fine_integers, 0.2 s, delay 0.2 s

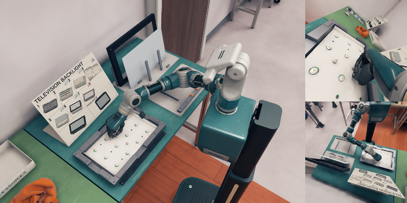R 529 74 29, 6 17 -98, 37 91 18, 0, tips 17 39 107, 19 53 109, 6 43 74, -10 40 66, -22 39 59. Base. Camera 29 692 1205, 28 -59 -76, -91 -42 -1
52875,7392,2877,5905,30417,2729,0,1711,3877,10666,1884,5269,10880,613,4342,7395,-1008,4031,6583,-2167,3925,5943,0,0,0

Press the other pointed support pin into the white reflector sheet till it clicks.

52867,7425,1259,5901,30428,2711,0,1819,4158,10404,1987,4755,10521,614,4342,7095,-1008,4031,6283,-2067,3926,5643,-4,-3,2
